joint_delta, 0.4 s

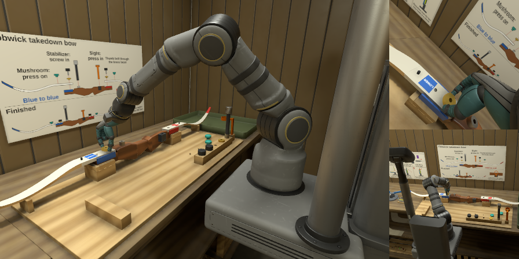R joints -47 38 -42 96 45 22 -16, 583 138 104, 0 7 -100, 100 0 0, 13, tips 13 21 104, 12 56 105, 5 38 53. Torso joints 581. Base. Camera -30 577 388, 50 -82 -29, -85 -53 3

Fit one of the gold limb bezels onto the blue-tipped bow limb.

R455527457488465508546487t501519494i503481493m500500501 B500500500
